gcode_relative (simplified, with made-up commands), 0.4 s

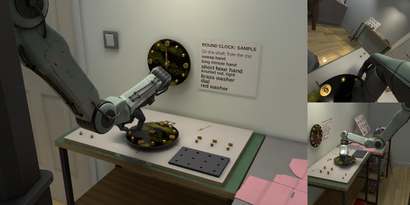R 575 -83 902, 0 0 -100, 1 100 0, 3, tips 24 40 128, 25 68 130, 8 54 76, -14 52 68. Base. Camera -572 -467 1517, 90 22 -38, 23 -97 -2

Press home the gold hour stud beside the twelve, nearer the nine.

G91 G1 X-0.3 Y-0.2 Z14.1 A0.0 B0.0 C0.0 S8.5
M100 (thumb) -1.2 -0.4 -0.1
M100 (index) -0.7 4.0 0.0
M100 (middle) -1.0 -1.3 10.0
M100 (ring) 0.0 -1.6 8.5
